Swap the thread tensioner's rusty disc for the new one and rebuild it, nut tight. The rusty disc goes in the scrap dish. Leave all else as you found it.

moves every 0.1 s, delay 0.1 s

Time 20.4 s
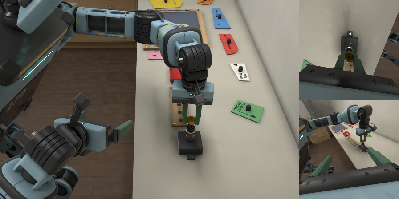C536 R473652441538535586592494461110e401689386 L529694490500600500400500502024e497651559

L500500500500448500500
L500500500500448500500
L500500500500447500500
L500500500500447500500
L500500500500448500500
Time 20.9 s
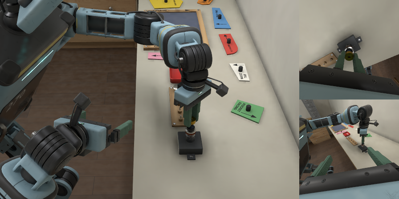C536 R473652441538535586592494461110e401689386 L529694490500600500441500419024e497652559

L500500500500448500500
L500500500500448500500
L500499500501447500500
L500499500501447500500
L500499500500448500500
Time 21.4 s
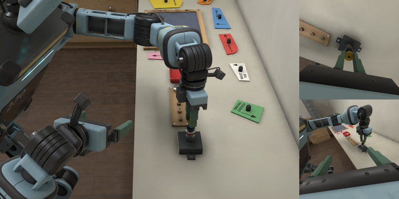C536 R473652441538535586592494461110e401689386 L529694490500600500533500406024e497654559

L500499500500448500500
L500498500501447500500
L500498500501447500500
L500497500500448500500
L500497500500452500500
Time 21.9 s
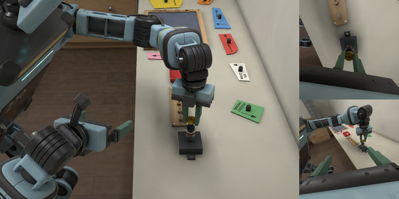C536 R473652441538535586592494461110e401689386 L529694490500600500597500474024e497655559

L500497500500469500500
L500497500500488500500
hold
hold
L500497500500507500511
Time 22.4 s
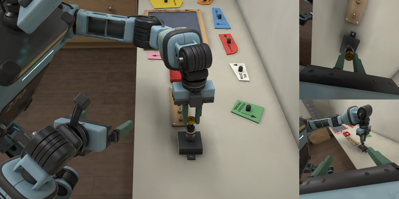C536 R473652441538535586592494461110e401689386 L529694490500600500599500511024e497656558

L500497501500516500500
L500499501500532500500
L500502501500547500500
L500502500500554500500
L500501500500555500500
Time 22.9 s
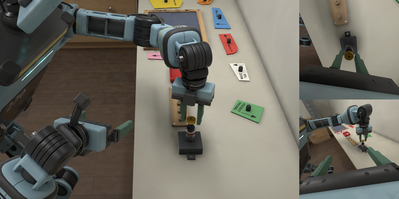C536 R473652441538535586592494461110e401689386 L529693491500600500591500458035e497655559

L500500500500555500500
L500501501500555500500
L500501500500555500500
L500500500500556500500
L500500500500556500500
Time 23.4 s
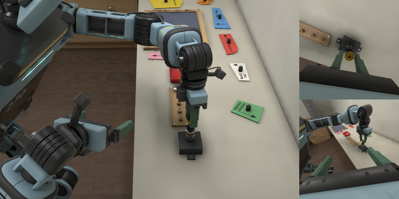C536 R473652441538535586592494461110e401689386 L529693491500600500512500401035e497653559

L500501500500555500500
L500501500500555500500
L500500500500556500500
L500500501500556500500
L500500501500555500500
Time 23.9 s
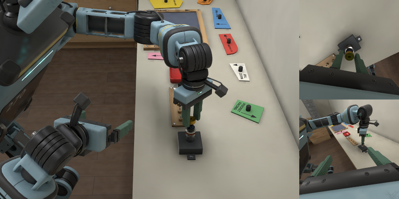C536 R473652441538535586592494461110e401689386 L529693491500600500421500439035e497652559

L500500500500555500500
L501500500499555500500
L501500500499555501500
L500500500500555500500
L499500500500555500500
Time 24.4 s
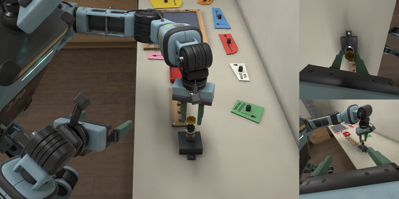C536 R473652441538535586592494461110e401689386 L529694491500600500406500535035e498651560

L500500500500555500500
L501500500500556500500
L500500500500556500500
L500500500500555500500
L500500500500555500500
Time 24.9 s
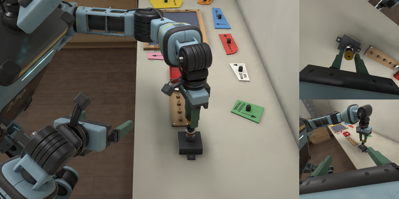C536 R473652441538535586592494461110e401689386 L529694491500600500481500598035e498650560

L500500500500555500500
L500500500500555500500
L500500500500556500500
L500500500500552500500
L500500500500533500500
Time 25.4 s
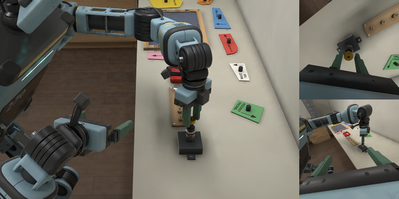C536 R473652441538535586592494461110e401689386 L529694491500600500573500568035e498650560

L500500500500512500500
hold
hold
L500500500500500500465
hold
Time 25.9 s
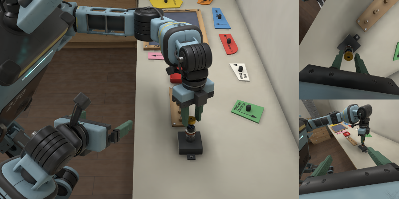C536 R473652441538535586592494461110e401689386 L529694491500600500585500553034e498649560

hold
hold
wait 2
L501500501500476500500
L501500501500453500500
L501500501500444500500
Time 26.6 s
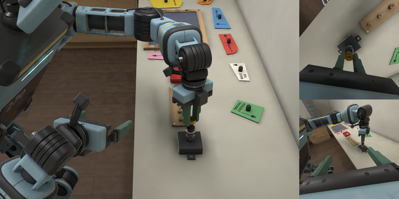C536 R473652441538535586592494461110e401689386 L529694490500600500571500570025e498649560

L501500501501443500500
L502500500500442500500
L502500500500442500500
L502500501500442500500
L502500501501442500500
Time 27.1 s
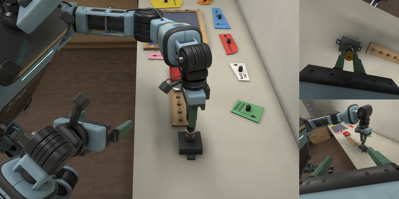C536 R472651441538535586592494461110e401689386 L529694490500600500476500597025e497650560

L502500501501443500500
L502500501501443499500
L502500501501443499500
L502500501501442499500
L502500501500442500500
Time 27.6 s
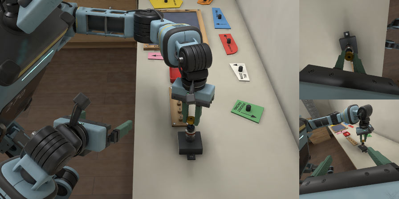C536 R473652441538535586592494461110e401689386 L529694490500600500404500529024e497651559

L502500501500442500500
L502500501501442500500
L502500502501442500500
L502500502501443500500
L502499502501443499500
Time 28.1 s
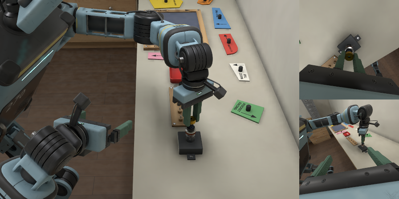C536 R473652441538535586592494461110e401689386 L529694490500600500427500431024e497652559

L502499502501442499500
L502499502500442499500
L502499502501443500500
L502499502501443500500
L502499502501442499500
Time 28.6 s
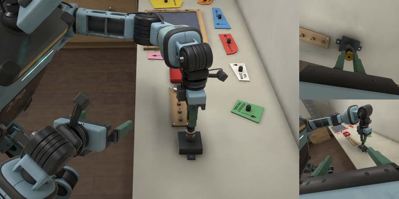C536 R473652441538535586592494461110e401689386 L529693490499600500522500402024e497653559

L502498502501442499500
L501498502501442500500
L501498501501443500500
L501497501501443500500
L501497501501446500500
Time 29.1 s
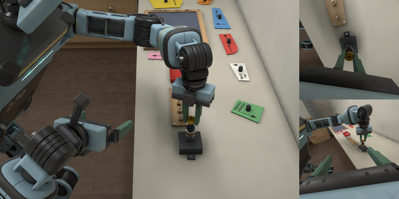C536 R473652441538535586592494461110e401689386 L529693491500600500595500470024e497655559

L501497501500465500500
hold
L502497501500497500500
hold
hold
L501497501500506499511
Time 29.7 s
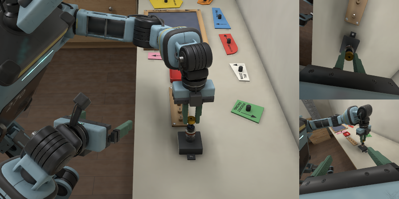C536 R473652441538535586592494461110e401689386 L529693491499600500599501510024e497656559

L501497501500516499500
L501497501500532500500
L500500500500546500500
L500501499500554500500
L500501500500555500500
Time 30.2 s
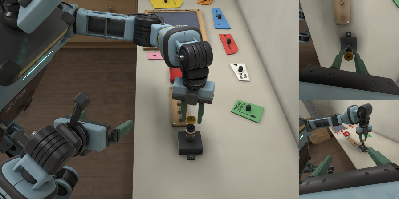C536 R473652441538535586592494461110e401689386 L529693491500600500595500467035e497655559

L500500500500555500500
L500500500500555500500
L500500500500556500500
L500501500500556500500
L500501500500555500500
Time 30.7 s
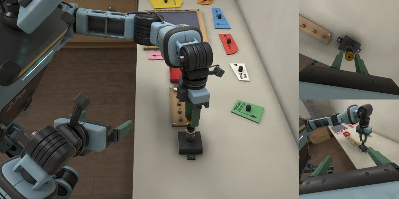C536 R473652441538535586592494461110e401689386 L529693491500600500522500402035e497653559

L500501500500555500500
L500500500500555500500
L500500500499555500500
L500500500499555500500
L500501500500555500500
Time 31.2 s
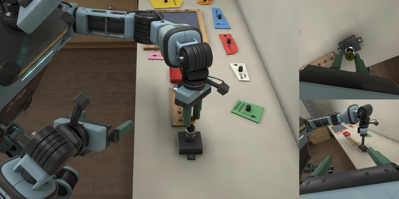C536 R473652441538535586592494461110e401689386 L529693491500600500428500430035e497652559

L500501500500556500500
L500500499500556500500
L500499500500555500500
L500500500500555500500
L500500500500555500500
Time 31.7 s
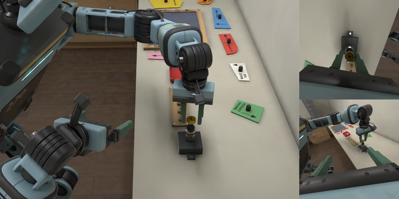C536 R473652441538535586592494461110e401689386 L529693491500600500403500525035e497651560

L500500500500555500500
L500500500500555501500
L500500500500555501500
L500500500500555500500
L500500500500555500500
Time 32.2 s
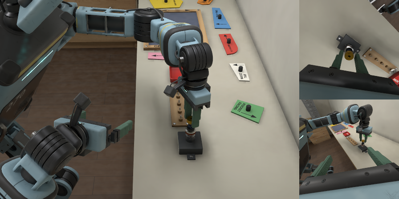C536 R473652441538535586592494461110e401689386 L529693491500600500470500595035e497650560

L500500500500556500500
L500500500500555500500
L500500500500555500500
L500500500500552500500
L500500500500533500500
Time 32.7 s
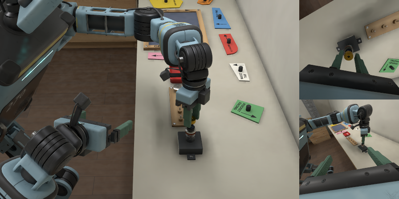C536 R473652441538535586592494461110e401689386 L529693491500600500565500576035e498649560

hold
hold
hold
L500500500500500500465
hold
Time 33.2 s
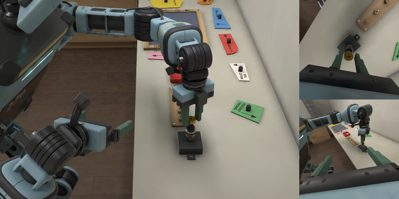C536 R473652441538535586592494461110e401689386 L529693491500600500584500554035e498649560

hold
hold
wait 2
L501500501500477500500
L501500501500453500500
L501500501500444500500
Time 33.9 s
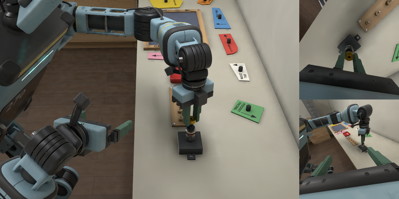C536 R473652441538535586592494461110e401689386 L529693490500600500578500563024e498649560

L501500501500443500500
L502500500500443500500
L502500500500443500500
L502500501500442500500
L502500501500442500500
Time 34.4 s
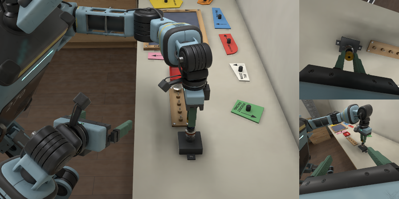C536 R472651441538535586592494461110e401689386 L529693490500600500486500599024e497650560

L502500501501442499500
L502500501501443499500
L502500501501443500500
L502500501500443500500
L502499501500442499500
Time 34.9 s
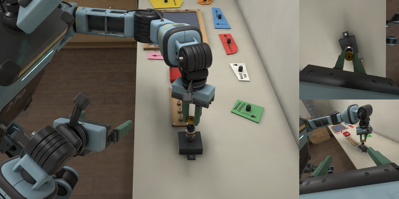C536 R473651441538535586592494461110e401689386 L529693490500600500407500538024e497651559

L502499501501442499500
L502499501501443500500
L502499501500443500500
L502499501500442499500
L502499501501443499500
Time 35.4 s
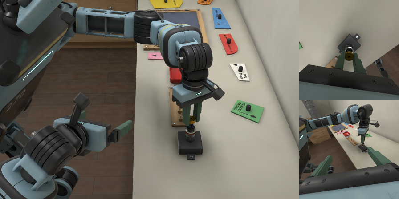C536 R473652441538535586592494461110e401689386 L529693490500600500421500439024e497652559

L502499502501443500500
L502499502500442500500
L502499502501442499500
L502499502501443499500
L502499501501443499500
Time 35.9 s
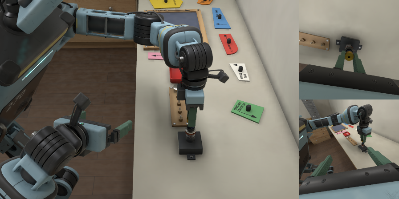C536 R473652441538535586592494461110e401689386 L529693490499600500512500401024e497653559

L502498501501443500500
L502498501500442500500
L502497501501442500500
L502497501501442500500
L502497501501446499500
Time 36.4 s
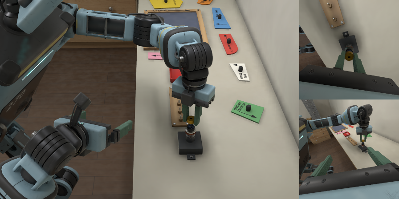C536 R473652441538535586592494461110e401689386 L529693490499600500592501460024e497655559

L502497501500466499500
hold
L502497501500497500500
hold
hold
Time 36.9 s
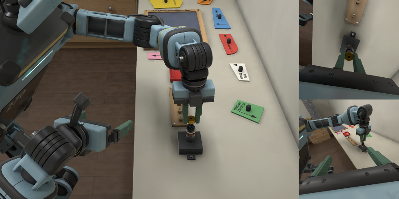C536 R473652441538535586592494461110e401689386 L529693490499600500599501510024e497655558

L502497501500506499511
L502497501500516499500
L501497501500532500500
L499500500500546500500
L499501500500554500500
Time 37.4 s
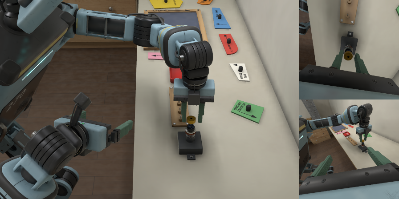C536 R473652441538535586592494461110e401689386 L529692491500600500599500486035e497654559

L500501500500555500500
L500501500500555500500
L500500500500555500500
L500500500500556500500
L500500500500556500500
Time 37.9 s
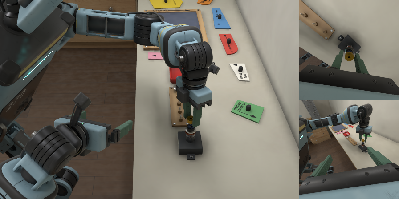C536 R473652441538535586592494461110e401689386 L529693491500600500541500409035e497653559

L500501500500555500500
L500501500500555500500
L500501500500555500500
L500500500500555500500
L500500500500556500500
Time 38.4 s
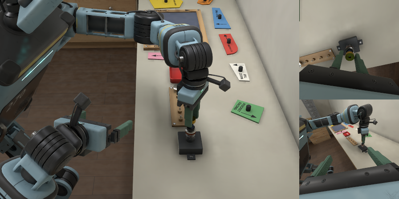C536 R473652441538535586592494461110e401689386 L529693491500600500444500417035e497652559

L500500500500556500500
L500500500500555500500
L500500500500555501500
L500500500500555501500
L500500500499555500500
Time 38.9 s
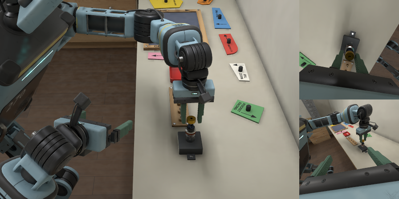C536 R473652441538535586592494461110e401689386 L529693491500600500400500505035e497651560

L500500500499555500500
L500500500500555500500
L500500500500555500500
L500500500500555500500
L500500500500555500500
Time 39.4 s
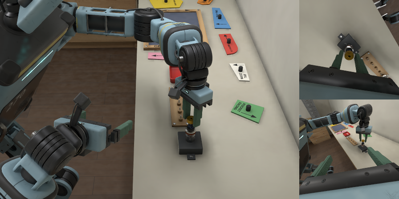C536 R473652441538535586592494461110e401689386 L529693491500600500451500587035e498650560

L500500500500555500500
L500500500500556500500
L500500500500555500500
L500500500500555500500
L500500500500552500500
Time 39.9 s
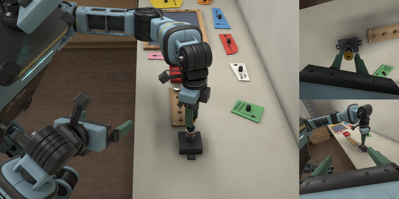C536 R473652441538535586592494461110e401689386 L529693491500600500549500587035e498649560

L500500500500533500500
hold
hold
L500500500500500500500
hold
L500500500500500500465
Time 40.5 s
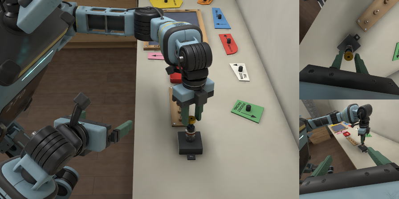C536 R473652441538535586592494461110e401689386 L529693491500600500585500553035e498649560

hold
hold
hold
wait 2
L501500501500477500500
L501500501500453500500
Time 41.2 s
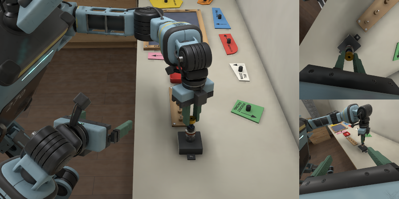C536 R473652441538535586592494461110e401689386 L529693490500600500585500553025e498649560

L502500500500444500500
L502500500500443500500
L502500500500443500500
L502500500500442500500
L502500500501442500500
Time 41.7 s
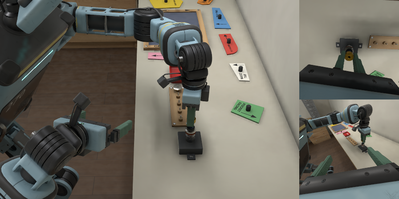C536 R472651441538535586592494461110e401689386 L529693490500600500507500600025e497650560

L502500501501442500500
L502500501500443499500
L502500501501443499500
L502500501501443499500
L503500501500443499500
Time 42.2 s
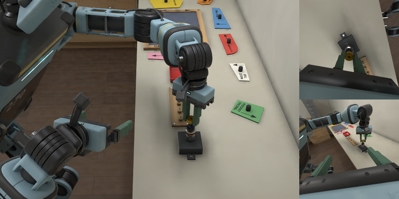C536 R473652441538535586592494461110e401689386 L529693490500600500417500556024e497650559

L503500501500442500500
L503500501500442500500
L503500501501442499500
L502499501501443500500
L502499501500443500500
